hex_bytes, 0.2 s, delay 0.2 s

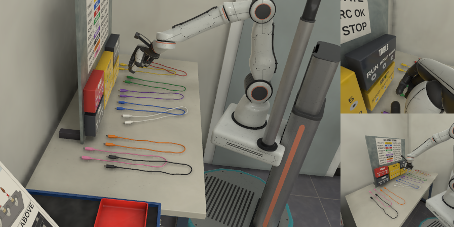R -115 786 1566, -49 87 -5, -9 0 100, 8, tips 25 45 155, 25 87 157, 9 62 105, -14 57 94, -30 56 85. Base. Camera 918, 6 55 84, 99 -11 0

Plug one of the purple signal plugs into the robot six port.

7918018C3800800800F06800800800800800800800800800800800800800800800800800800
